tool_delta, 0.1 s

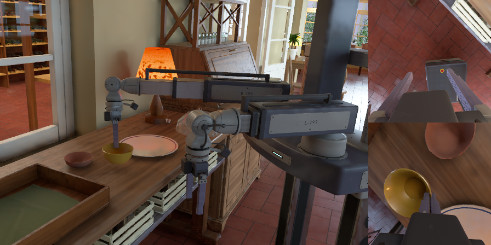R -245 505 1283, 7 98 -21, -30 22 93, 2. L 55 511 881, 0 100 0, -31 0 95, 80. Camera 586, 2 30 96, 100 -5 0

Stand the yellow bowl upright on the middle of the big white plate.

R474528494500500500498 L500500500
